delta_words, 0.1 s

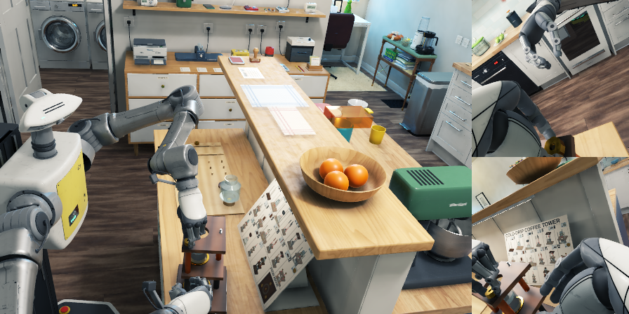R -57 798 720, -27 50 82, 95 0 31, 19, tips 16 33 134, 25 69 135, 6 68 135, -11 69 131. L -68 813 902, 0 100 2, -43 -1 90, 8, tips 16 -34 134, 16 -69 135, 7 -47 71, -11 -45 62. Base. Camera 1888, 4 50 86, 100 -8 0

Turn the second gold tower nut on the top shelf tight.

R open 1t500500500i500500500m500500500r500500500 L near 1 cw 26 close 8t501485495i502516495m500500498r500499498 B500500500
